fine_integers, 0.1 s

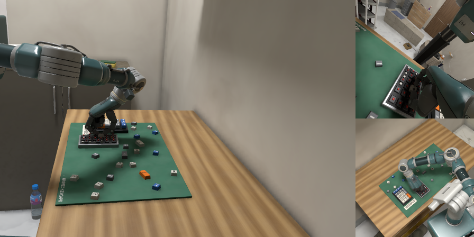R 458 -14 31, 0 -1 -100, -99 -17 0, 6, tips 18 32 106, 19 61 108, 6 44 65, -11 42 58, -22 41 53. Base. Camera 634 -1065 463, 8 95 -32, 99 -5 9
45791,-1413,3092,24014,-20200,110,557,1798,3199,10626,1879,6070,10796,617,4443,6451,-1053,4207,5756,-2187,4146,5251,0,0,0

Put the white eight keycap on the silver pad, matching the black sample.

45838,-1414,3649,24016,-20200,110,840,1799,2963,10640,1875,6304,10811,617,4343,6851,-1053,4107,5956,-2187,4146,5451,-12,-20,1
